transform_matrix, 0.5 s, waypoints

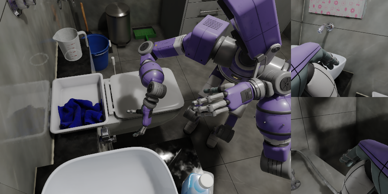R 503 -312 585, 44 -66 -62, 41 75 -52, 96, tips 15 -12 123, 21 106 124, 4 106 125, -13 107 122. L 471 -61 976, 25 -78 -57, -92 0 -40, 96, tips 15 12 123, 21 -106 124, 4 -106 125, -13 -107 122. Camera 871 -15 1466, -49 -31 -81, -58 82 4
right matrix: -0.803 0.408 0.435 0.503 0.027 0.754 -0.656 -0.312 -0.596 -0.515 -0.616 0.585; gripper: 0.096; thumb: 0.015 -0.012 0.123; index: 0.021 0.106 0.124; middle: 0.004 0.106 0.125; ring: -0.013 0.107 0.122
left matrix: -0.310 -0.917 0.252 0.471 -0.623 -0.004 -0.782 -0.061 0.718 -0.400 -0.570 0.976; gripper: 0.096; thumb: 0.015 0.012 0.123; index: 0.021 -0.106 0.124; middle: 0.004 -0.106 0.125; ring: -0.013 -0.107 0.122

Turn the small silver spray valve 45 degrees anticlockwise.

right matrix: -0.801 0.410 0.435 0.503 0.029 0.754 -0.656 -0.312 -0.597 -0.513 -0.616 0.557
left matrix: -0.308 -0.918 0.251 0.468 -0.623 -0.004 -0.782 -0.061 0.718 -0.397 -0.571 0.947
